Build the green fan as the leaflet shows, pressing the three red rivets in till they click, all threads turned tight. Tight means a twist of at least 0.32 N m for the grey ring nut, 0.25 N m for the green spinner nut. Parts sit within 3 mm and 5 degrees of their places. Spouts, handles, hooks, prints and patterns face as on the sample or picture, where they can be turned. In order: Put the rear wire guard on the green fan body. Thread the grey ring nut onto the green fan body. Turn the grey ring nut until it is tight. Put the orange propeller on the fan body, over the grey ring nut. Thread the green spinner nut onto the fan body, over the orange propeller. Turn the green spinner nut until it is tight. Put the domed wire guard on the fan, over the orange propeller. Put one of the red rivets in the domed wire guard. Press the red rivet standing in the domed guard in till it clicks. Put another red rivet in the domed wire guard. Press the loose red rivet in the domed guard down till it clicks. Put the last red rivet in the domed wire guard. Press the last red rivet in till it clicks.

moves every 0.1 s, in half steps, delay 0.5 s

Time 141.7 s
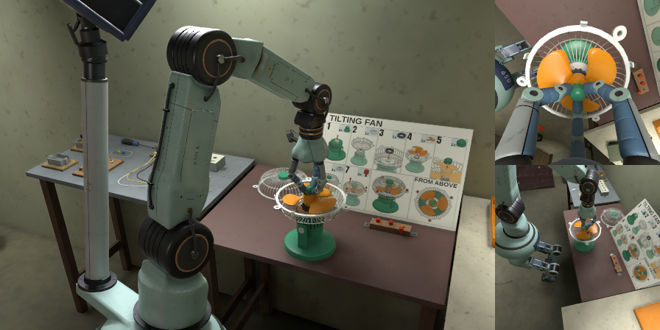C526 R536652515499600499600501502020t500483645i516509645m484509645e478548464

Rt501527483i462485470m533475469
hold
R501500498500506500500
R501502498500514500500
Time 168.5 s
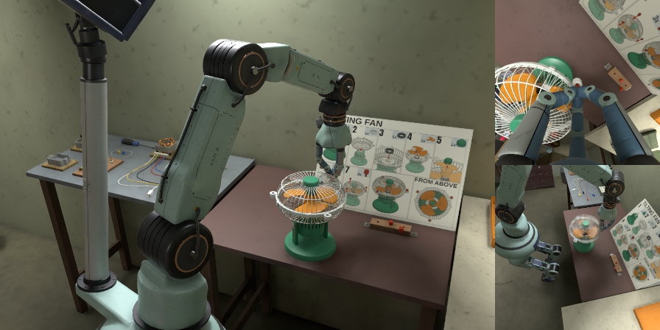C526 R553652533499600500598501478000t500496646i504505647m494503646e493558478

R500502500t500528478i466478464m533480467
R501494498t500513490i482487483m518489485
R500484500t500493499i504500497m497501498
R499476502t500486501i512506500m489506501
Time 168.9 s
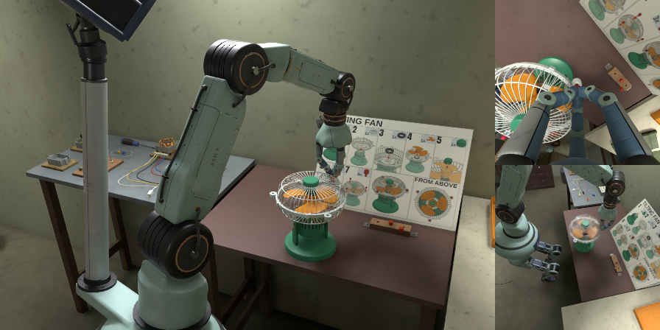C526 R553651533499600499598501478000t500496646i504504647m494503646e493558478

R499484502t500488501
R500496500
hold
hold
Rt500506500i496497500m505498500
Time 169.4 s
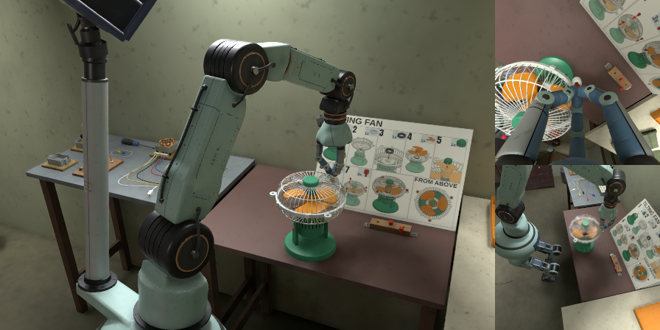C526 R553650533498600499598502478000t500493646i505503646m494503645e493557477

hold
Rt500506500i495497500m505497500
Rt500506500i495497500m505497500
Rt500506500i495497500m505497500
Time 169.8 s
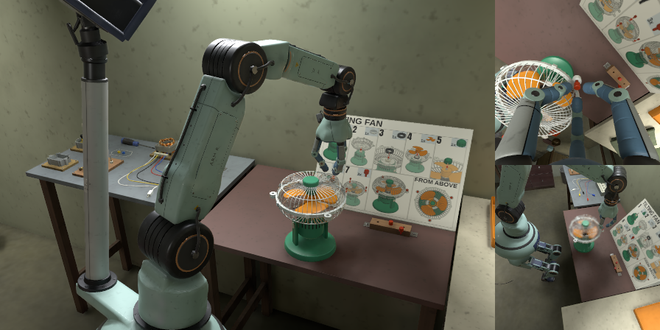C526 R553648533498600499598501478021t500481647i516510647m484509647e493557477

Rt500506500i495497500m505497500
Rt500506499i495497499m506497499
Rt500502499m503498499
R500502500t500505498i494497497m506496497
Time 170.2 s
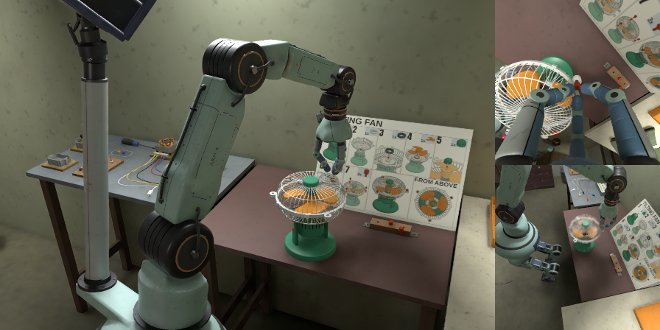C526 R553648533498600499598501478011t500487647i512507647m488507647e493557477

R500508496
R501516494t500505498
R500516496i495497497
R500514500m506496497
R500510504
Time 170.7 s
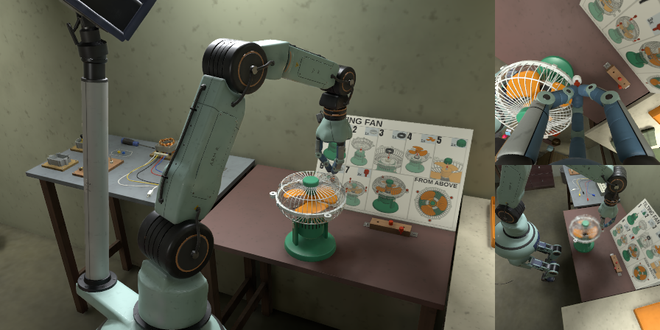C526 R553648533498600499598501478000t500493647i508504647m493504648e493557477

R499508506
R500512504t500516491i481489487m520488486
R498516504t500527481i469481471m532481470
R499520502t500532475i463478461m538478460
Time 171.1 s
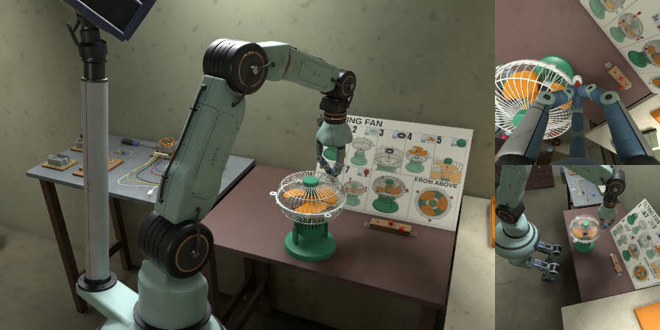C526 R553650532498600499598502478000t500493647i507504647m493504647e493557477

R497522501
R497526501t500530476
R497528501
R498530499
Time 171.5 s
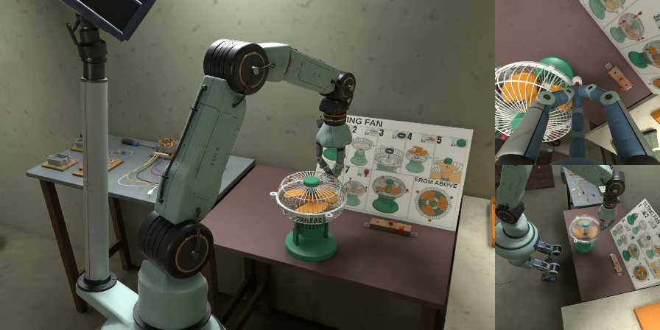C526 R553651533498600499598501478000t500494647i507504647m493504647e493558478

R498532499
R499532502
R501530503
R501520503
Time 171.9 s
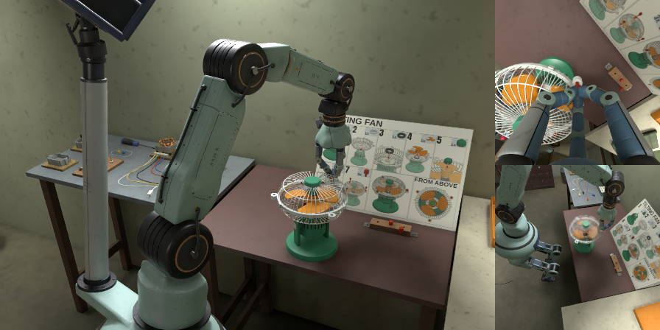C526 R553652533499600499598501478000t500496646i506505646m495504646e493557478

R499510502
R499508502
hold
hold
hold
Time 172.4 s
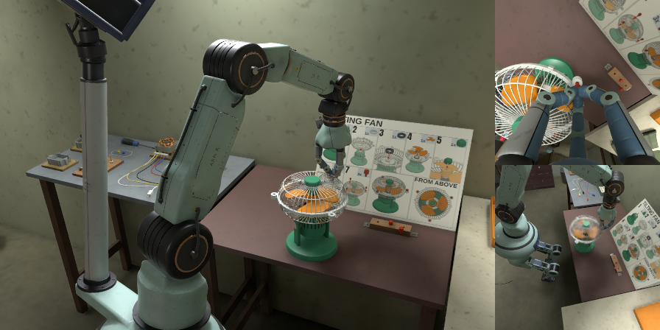C526 R553652533499600500598501478000t500496646i506505646m495504646e493558478

R503502499t500526480i467479467m533480467
R503494499t500511490i482488484m518488484
R502484501t500492499i503500497m497501497
R499476502t500485501i511505501m489506500
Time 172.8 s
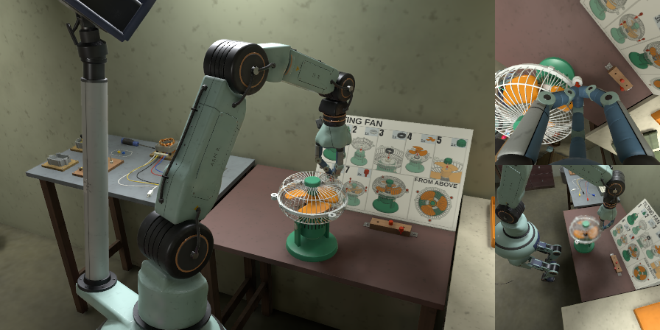C526 R553652533498600499598501478000t500496646i505505646m495504646e493558478

R499482502i511506502
hold
Rm496502501
hold
Rt500505500i496498500m503498500
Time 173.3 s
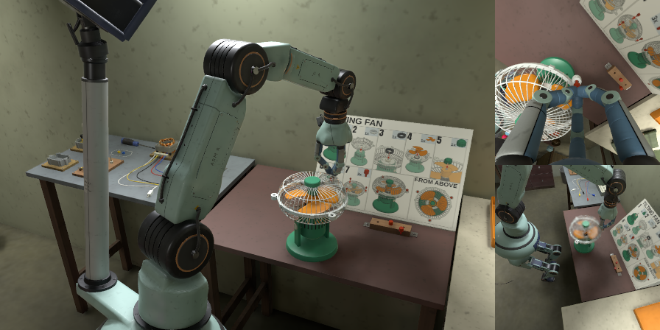C526 R553649533498600499598502478000t500492644i507504644m493504644e493557477

hold
hold
Rt500505500i495497500m504498500
Rt500505500m503498500
Ri496497500m503498500
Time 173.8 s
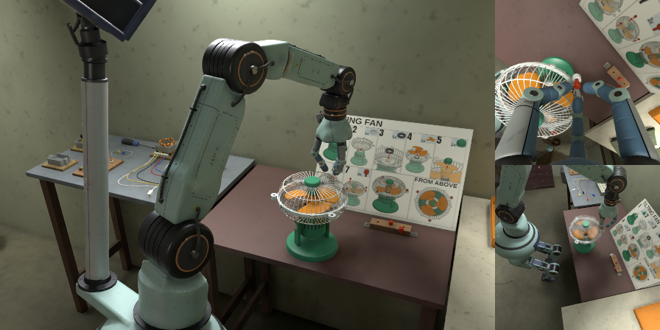C526 R553648533498600499598501478022t500480646i516509647m484509646e493557477

Rt500505500i495497500m504498500
Rt500505500i495497500m504498500
Rt500505500i495497500m504498500
Rt500504500m504497500
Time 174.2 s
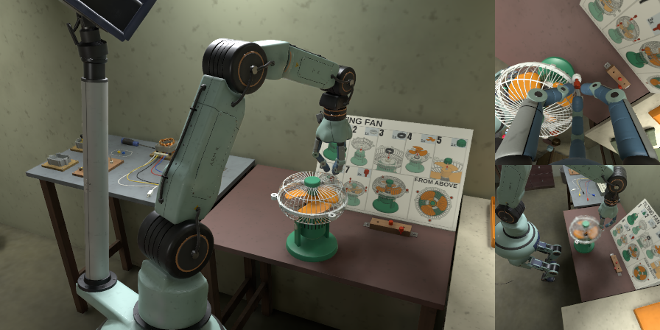C526 R553648533498600499598501478012t500486646i512507647m487508646e493557477

Rm504497500
R500508500t500505498i493496497m504497498
R500516500t500506497i493496496m505497497
R500516500
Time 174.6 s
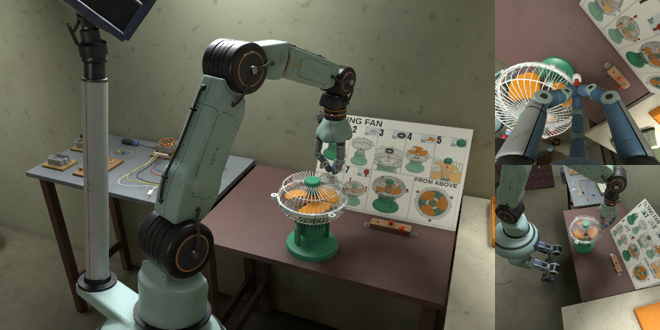C526 R553648533498600499598501478002t500492647i507504647m491505646e493557477

R500512500
R499508502t500506497m505497497
R498504504i493495496
R497502505t500508496i489493494m508495495
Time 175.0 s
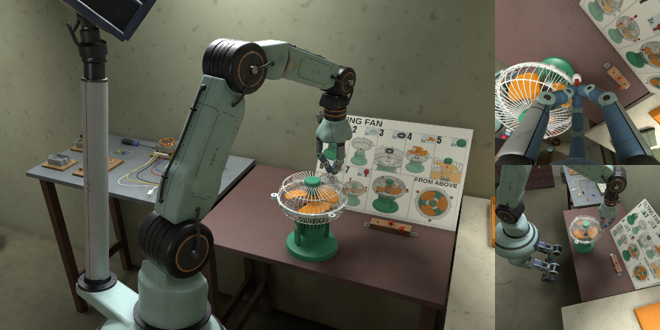C526 R553648533498600499598501478000t500493648i507504649m493504648e493557477

R499502506
R499504506
R496504507
hold
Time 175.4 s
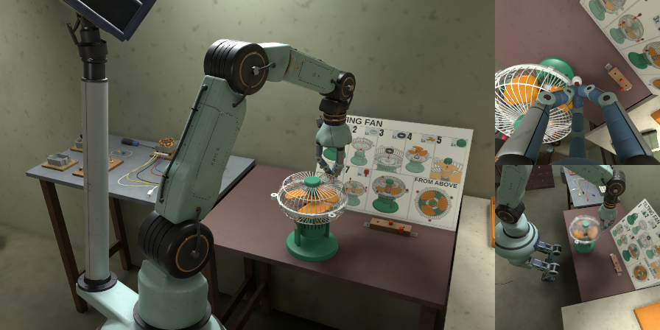C526 R553651533498600499598501478000t500494648i506504648m493504647e493558478

hold
hold
R499502502t500506497i492494495m507496496
R499496502t500498498i499499497m500499498
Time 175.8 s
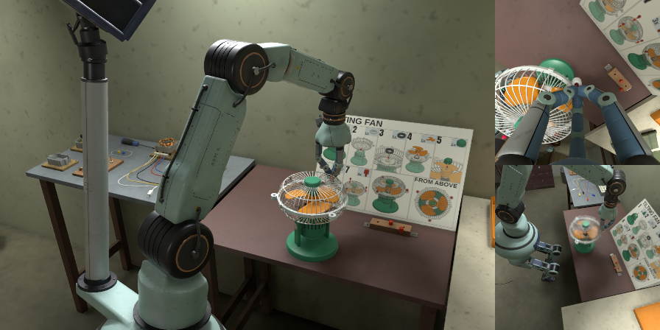C526 R553651534498600499598501478000t500494647i505504648m493504647e493558478

R499486502t500490499i508504498m493504499
R499478502t500488500i511506499m491505500
hold
Rt500495500m495503501
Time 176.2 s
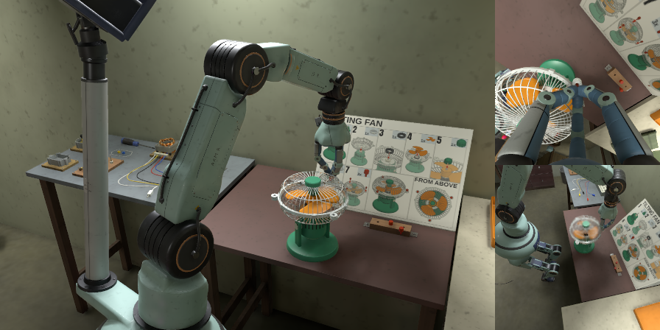C526 R553651535498600499598501478000t500494647i505504648m493504647e493558478

R500500500
hold
Rt500505500i495497500m505497500
hold
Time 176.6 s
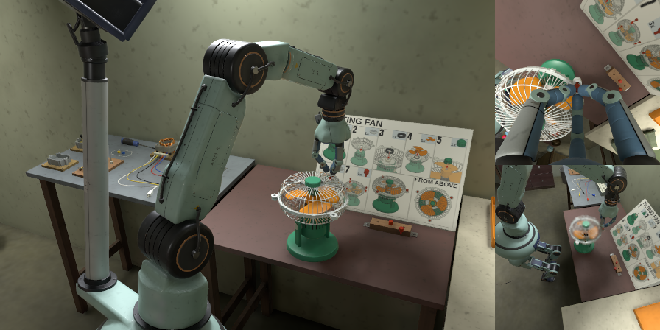C526 R552648535498600499598501478010t500486646i510506646m488507646e493557478

hold
Rt500505500i495497499m505497499
Rt500505500i495497500m505497500
Rt500505500i495497500
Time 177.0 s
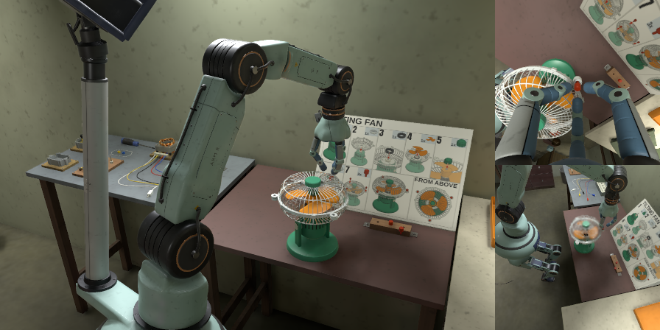C526 R552648535498600499598501478022t500481646i516510647m484509647e493557478

Rt500505500i495497500m504498500
Rt500505500i495497500m505497500
R500500500502500501500t500501500i498498499m502499499
R501508494512500503500t500504498i494496497m507496497
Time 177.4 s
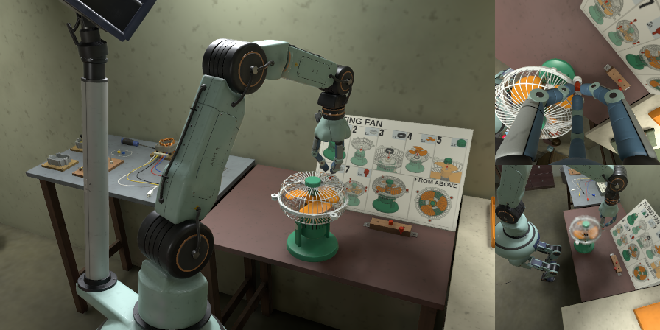C526 R552648535498600499598501478008t500488647i510506647m490506647e493557478

R503516488521500508500t500505497i493495496m507496496
R504518491517502506500
R502514496
R498508504494500499500t500505498
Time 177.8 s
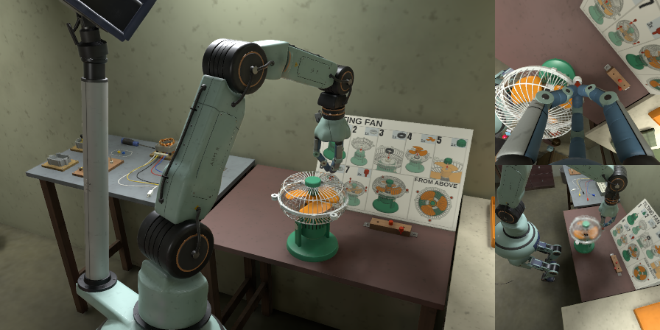C526 R552648535498600499598502478000t500492647i507504648m493504648e493557478

R499506506487500498500
R497506510486500497500i493496496
R497506510484500497500
R497506510484498497500
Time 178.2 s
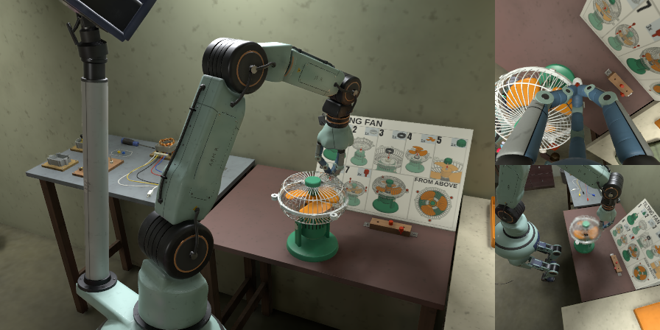C526 R553651534494599510597508478000t500492647i506503648m494503647e493556475

R498508508487500496500
R497508505490500497500
Rt500510495i487492492m513493492
R498506504t500522486i473484478m527484478
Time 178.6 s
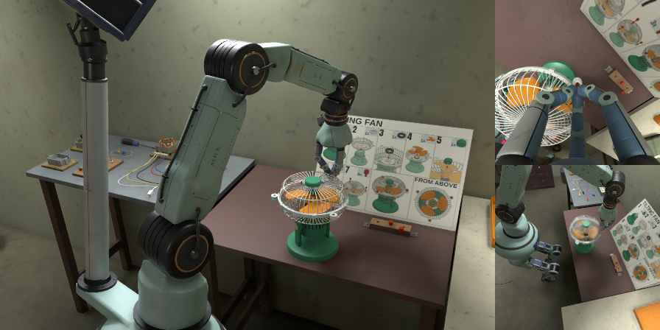C526 R553651534496600501597504477000t500493647i506504648m493504647e493557477

Rt500531476i463478461m538478462
Rt500531475i462478459m538478460
hold
R498508504m537478461
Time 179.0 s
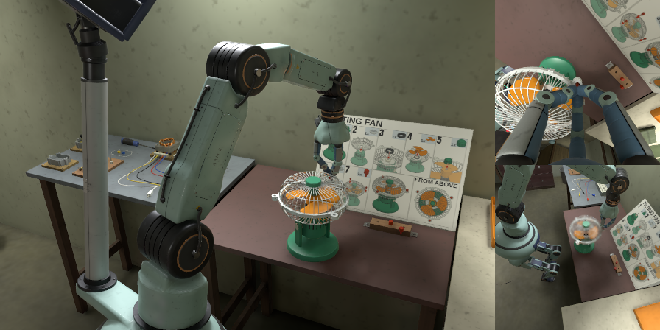C526 R553651535499600492598499478000t500493647i506504648m493504647e494559480

Rt500530477
R496508505
hold
R496510503m537478461
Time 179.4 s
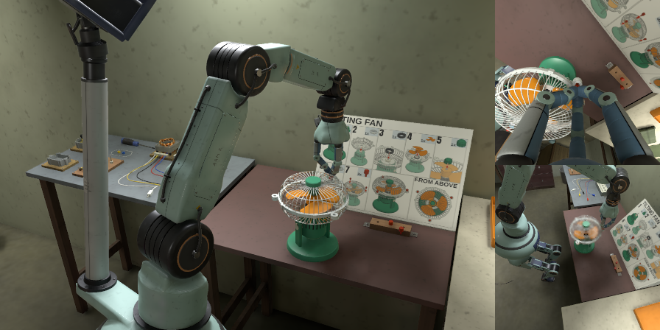C526 R552651535499600492598499478000t500495646i505504647m495503646e494559481

R497510501
R498510499t500525482i467480468m532481470
R501510498t500519487i474484477m526485478
Rt500513491i481489485m519489486
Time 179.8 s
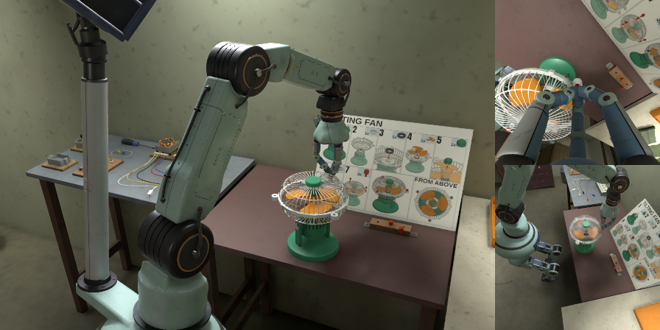C526 R552651535499600492598499478000t500495645i505504647m495503646e494559481

Rt500506495i489493492m511494493
Rt500501499i497498498m503499499
R497510501t500501499
R498514499m503499499
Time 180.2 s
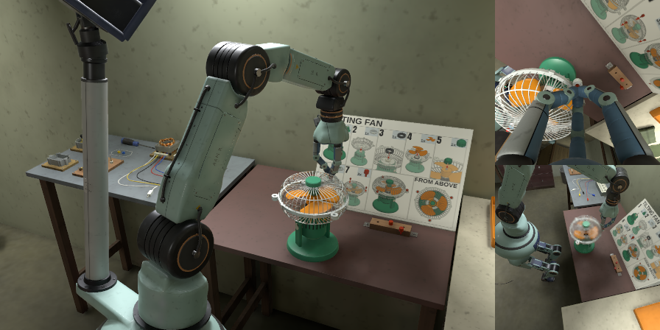C526 R552651535499600493598499478000t500495646i505504647m495503646e494559481

R498520499i496498497
R499524502
R499524502m503498499
R497526501t500505498i492496496m506496498
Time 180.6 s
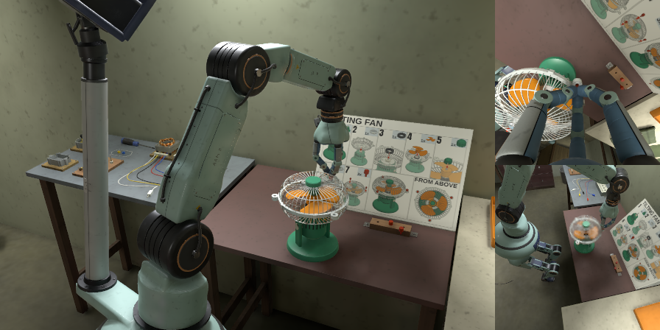C526 R552651535499600493598499478000t500493646i506503647m494503646e494559481

R497528501m506496498
Rt500506498i491495496
Rm506495498
Ri490495496
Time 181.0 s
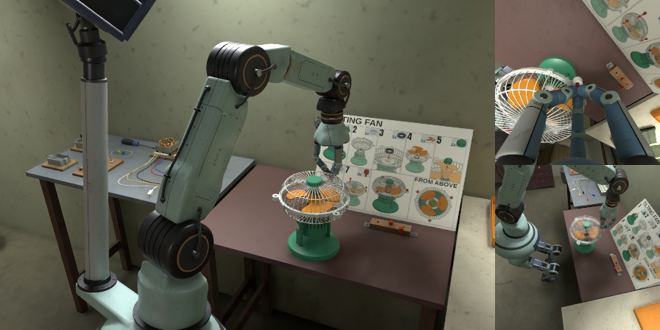C526 R552652535499600493598499478000t500492646i507504647m495504645e494560481

Rm507495498
hold
R497522501t500506497i490495495
R497516501t500507498
R498512504
R498508504t500507497
Rm508494497
hold
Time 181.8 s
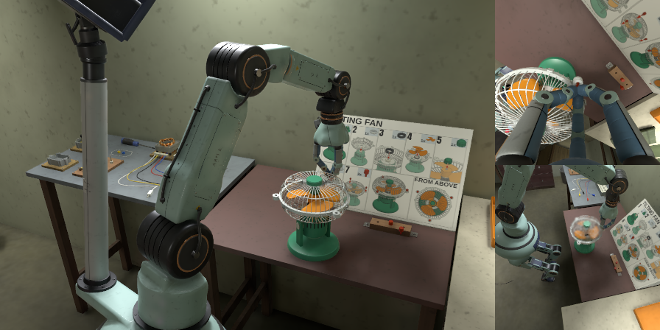C526 R552652535500600493598499478000t500493646i507503647m495504645e494560481

hold
R498508504
R496506507
R496506509
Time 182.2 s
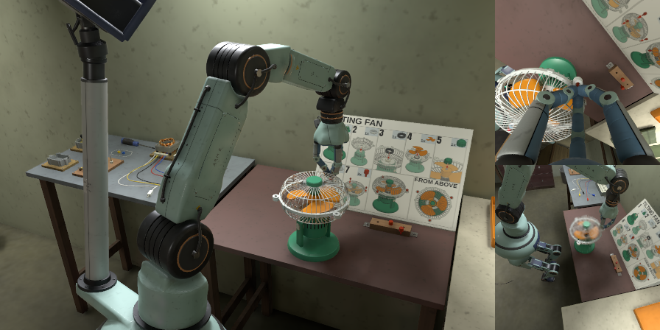C526 R552652535499600492598499478000t500493647i507504647m494504646e494560481

R496504507i490494494m509494495
R496500505t500508496i488493493m510493494
R496494503502500501500m512492493
R499486502508500502500t500509495i486492492
R501480498513500500500t500510495i485492491m513492492
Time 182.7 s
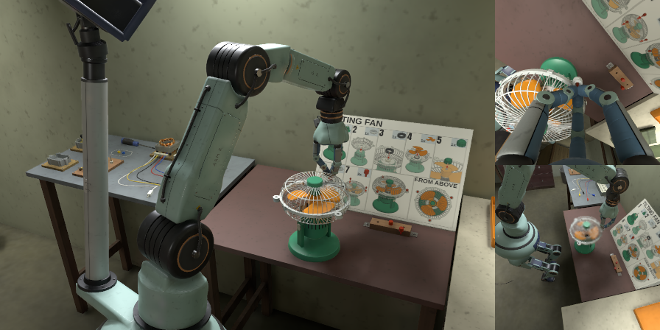C526 R552651535499600492598499478000t500493647i506504647m494504647e494560481

Rt500511494i484491490m514491491
R501496498t500509495i487493492m512493493
Rt500504498i494497496m505497497
R500500500m504497497
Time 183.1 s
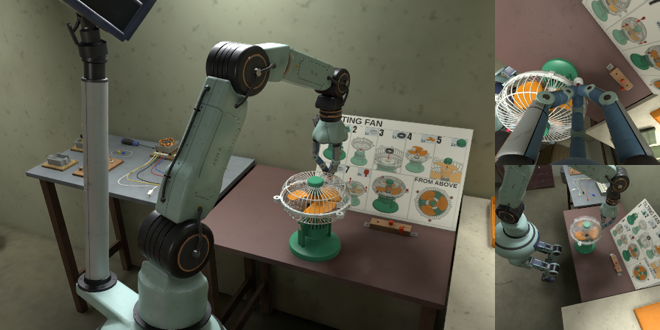C526 R551650536498600494598500478000t500493647i506503647m495504647e494559481

Rt500503498i495497496
Rt500500498i498499497m501499498
Rt500493499i506503499m494503499
Rt500488500i510506500m489506500
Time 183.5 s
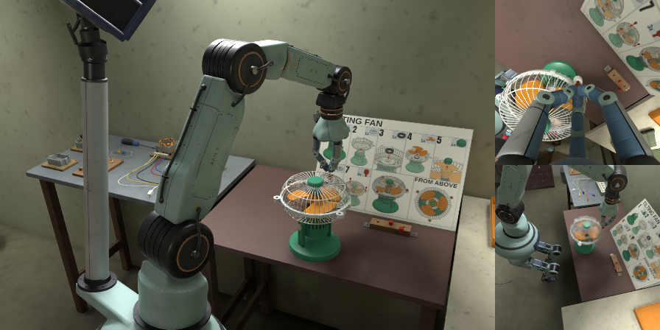C526 R552648536499600499598501478000t500493647i506503648m495504647e492557478

Ri510506500
hold
Ri503502500
hold
hold
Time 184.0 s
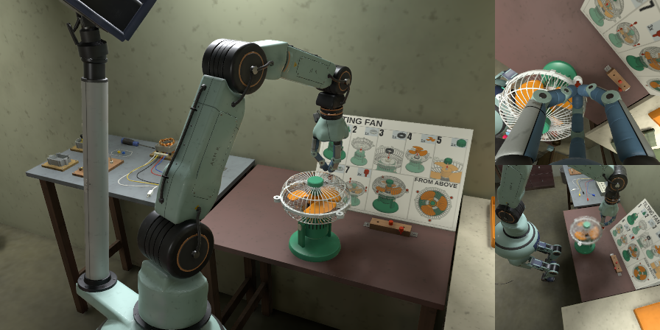C526 R552648536499600499598501478004t500489646i509504646m492505646e492557478

Rt500501500i499500500
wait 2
Rt500505500i496498500m504497500
Rt500505500
Rt500505500i496498500m504498500
Rt500505500i496498500m505498500
Rt500505500i496498500m505498500
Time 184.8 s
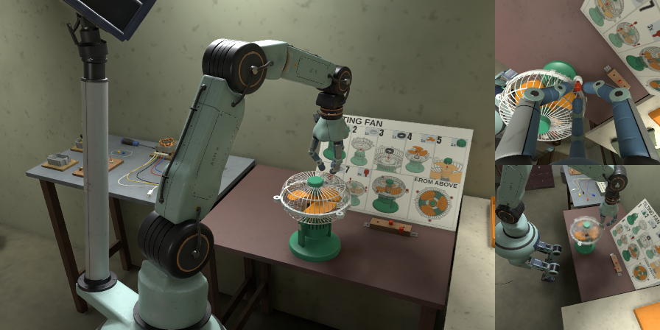C526 R552648536499600499598501478022t500481647i517509646m483510647e492557478

Rt500505500i496498500m505497500
Rt500505500i496497500m505497500
Rt500505500i496497500m505497500
Rt500504500i496497500m505497500
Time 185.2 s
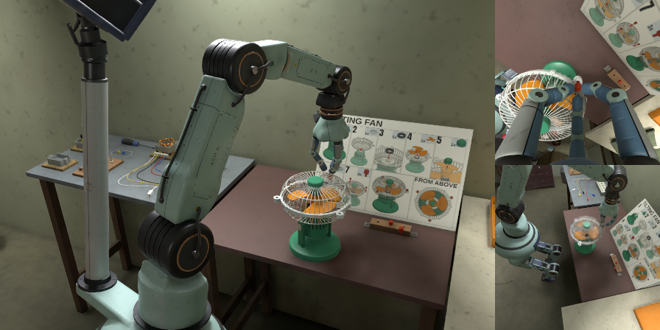C526 R552648536499600499598501478013t500486647i513508646m487507647e492557478

Ri495497499
R501502498504494502500t500506497i494497497m506496496
R503506495510482503500i494497497m507496496
R504508493512474503500t500506497
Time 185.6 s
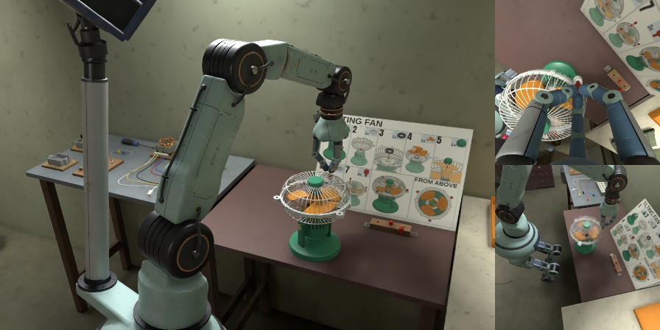C526 R552648536499600499598501478002t500492647i509505647m492505647e492557478

R503508495513470502500
R502510496509476500500m507495496
R501512498
R499510502496498500500
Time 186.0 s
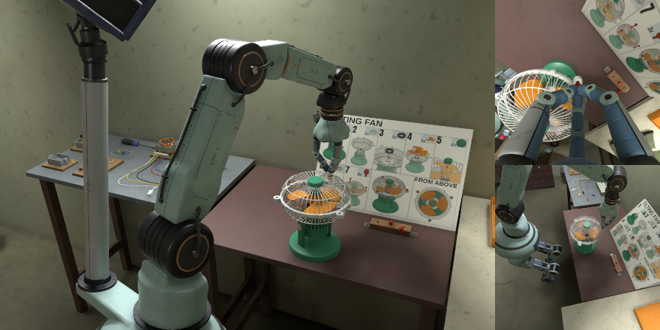C526 R552648536498600501598502482000t500493648i507504647m494504648e492557478

R496506507490500497500
R495504511485500495500t500517490i480488486m520487485
R495504511482500496500t500528481i468481471m533480470
R497506512482500496500t500533474i463478460m539476458
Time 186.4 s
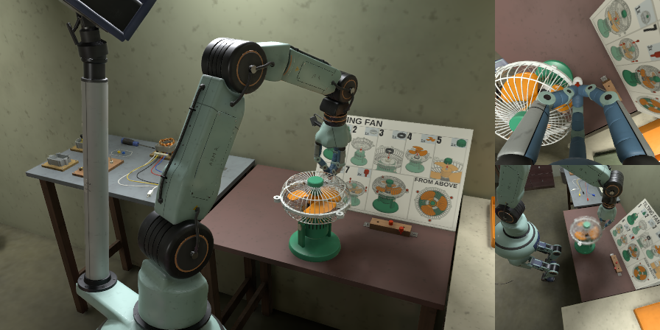C526 R552651535496600508600504501000t500494647i507504647m494504648e492556476

R497506512485500495500m538477459
R496506509488502497500i464478461
R498506508493502501500
R502508505497500505500
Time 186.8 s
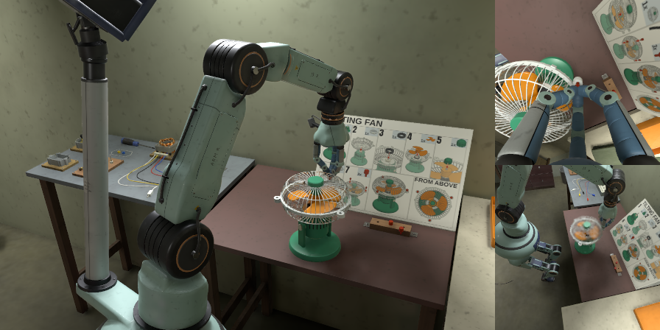C526 R552651536498600499600502501000t500495647i506504647m494504647e493558478

R504508500502500510500t500531476i465479463m537478461
R507508499506502510500t500529479i467480467m535479466
R507508499506502510500t500525482i470482473m531481472
R504508497506500505500t500524483i472482474m530482473
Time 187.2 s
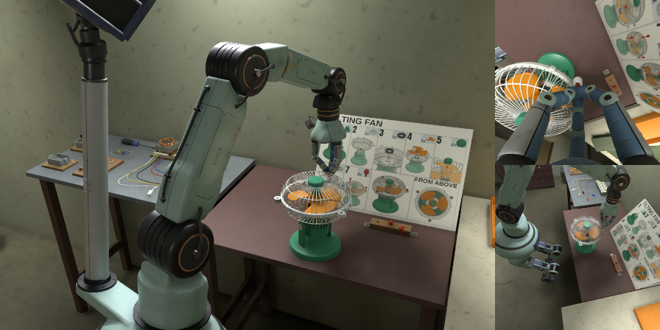C526 R551651537501599489600499501000t500496646i505504646m495504647e494560482

R496510498505500498500t500525482i471482473m531481472
R494508499504500495500t500526482i470482472m532481471
R496508500504500497500t500526481i469481471m532480470
Rt500527481i468481470m533480469
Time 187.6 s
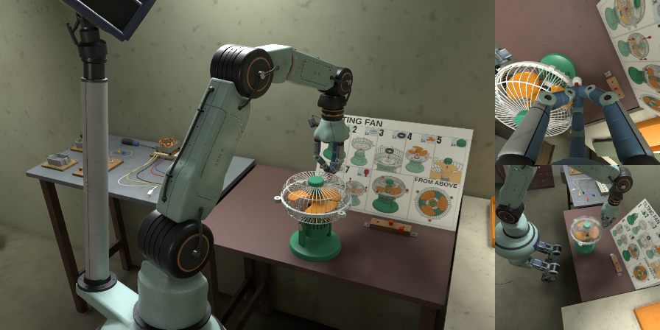C526 R552651537495599491600505500000t500496646i505504646m495504647e496561483

Rt500528480i468480469m534479468
Rt500528479i467480467m534479466
R499504502t500529478m535478465
R500496500i466479465m536478464
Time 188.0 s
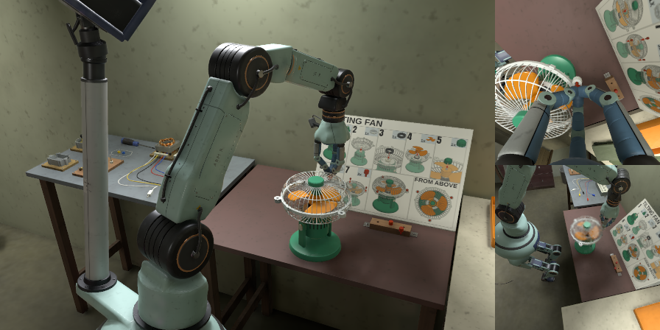C526 R552651536496600495600504501000t500496646i505504646m495504647e495560481

R500488500501500498500t500530477i465479464m536478463
R500480500504500497500t500531476i465478463m537477461
R498478499505500498500t500531475i464478462m537477460
R501482498505500498500
R500490500
R500496500
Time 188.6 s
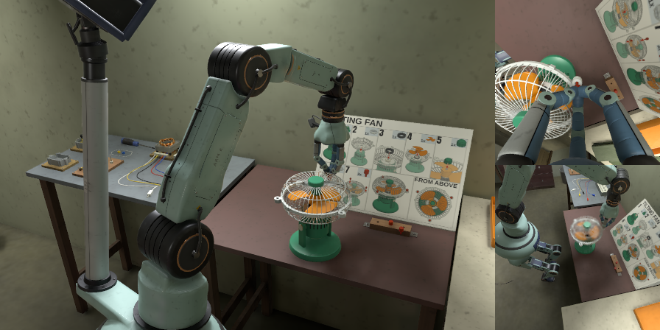C526 R552651536496600495600504501000t500496646i505504646m495504647e495560481

R500498500
Rt500526480i469481469m533480468
Rt500521485i475485478m526484477
R499500502501488498500t500514490i482489486m519488485
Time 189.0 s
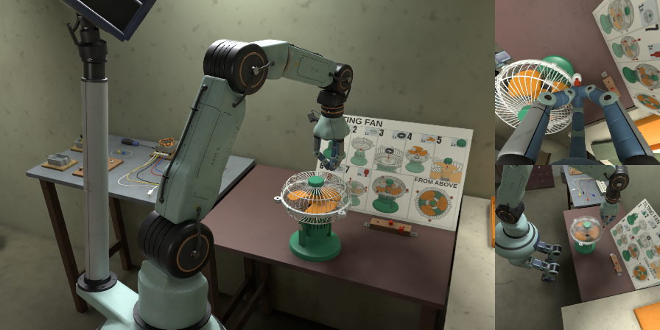C526 R552647536498600498600502501000t500496646i505504646m495504647e493558478

R500500504501464498500t500508495i490494493m512493492
R502500505500440500500t500502498i497499498m504498497
R501502507499422502500t500502498
R501500507500414500500i497499498
R501500507500412500500m504498498
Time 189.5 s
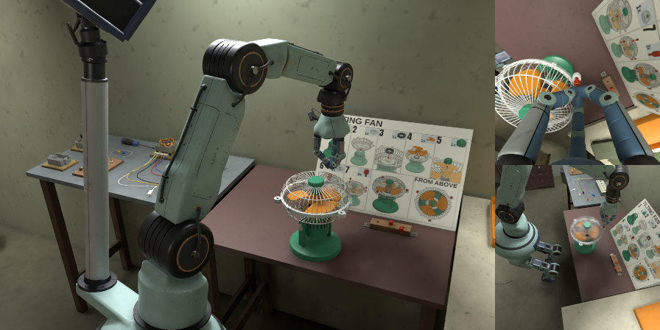C526 R552646536498600499600502501000t500496646i505504646m495504647e493558478

R501500507500420500500
R501500507500438500500
R500500504500460500500
R499500502500482500500
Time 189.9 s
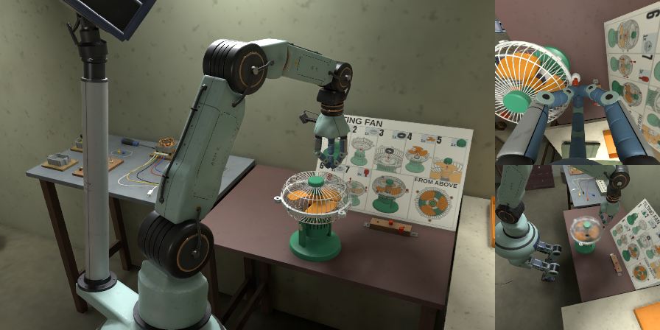C526 R552646537498600499591502542000t500494646i507505647m494505647e493558479

R500500500
hold
Ri496499498
R503502499500512504500t500501499i497500499m503499498
